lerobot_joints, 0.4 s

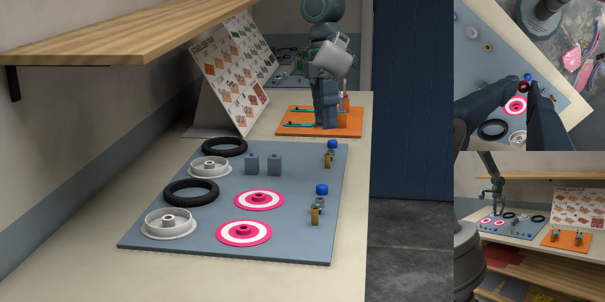R joints 23 37 118 23 32 -49, 465 -131 157, 0 23 -97, -9 97 23, 20. Torso joints 320. Base. Camera 818 1022 536, -10 -93 -34, -99 13 -5
{"j1.pos": 23.3, "j2.pos": 37.3, "j3.pos": 118.1, "j4.pos": 23.4, "j5.pos": 31.7, "j6.pos": -49.3, "grip.pos": 22, "t1.pos": 319.7, "forward.pos": 0.0, "left.pos": 0.0, "turn_left.pos": 0.0}

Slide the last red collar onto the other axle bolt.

{"j1.pos": 36.1, "j2.pos": 36.5, "j3.pos": 116.0, "j4.pos": 19.0, "j5.pos": 35.7, "j6.pos": -51.1, "grip.pos": 18, "t1.pos": 319.8, "forward.pos": 0.1, "left.pos": 0.2, "turn_left.pos": 0.0}
